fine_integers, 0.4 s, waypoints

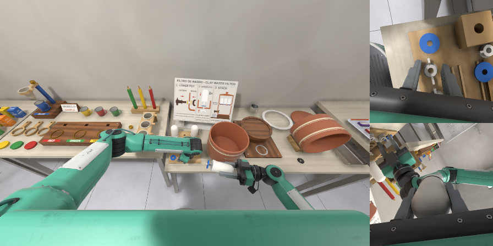R 356 -171 202, 18 98 -10, -91 20 37, 49. L 497 29 32, 15 40 -90, 93 -36 0, 35. Base. Head 0 48. Camera 133 -2 770, 67 0 -75, 0 -100 0
35573,-17140,20227,-8975,16256,13011,4949,49686,2938,3201,-23429,-16165,-5282,3500,0,0,0,2,8381

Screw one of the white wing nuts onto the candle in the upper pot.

35569,-17139,20265,-8975,16243,13015,3946,49676,2889,2644,-23434,-16189,-5392,0,3,-1,-3,-2,8380
